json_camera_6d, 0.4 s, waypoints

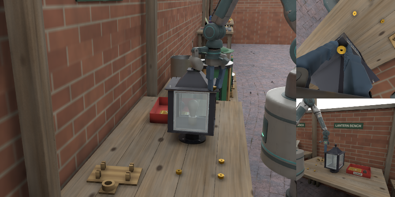R 285 -49 1472, 0 96 29, -94 10 -33, 22. Base. Camera 684, -1 -96 -29
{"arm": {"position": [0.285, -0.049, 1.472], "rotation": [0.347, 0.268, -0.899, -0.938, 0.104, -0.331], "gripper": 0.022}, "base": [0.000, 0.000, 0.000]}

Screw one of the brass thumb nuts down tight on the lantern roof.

{"arm": {"position": [0.284, -0.051, 1.471], "rotation": [0.223, 0.278, -0.934, -0.975, 0.069, -0.212], "gripper": 0.018}, "base": [0.000, 0.000, 0.000]}
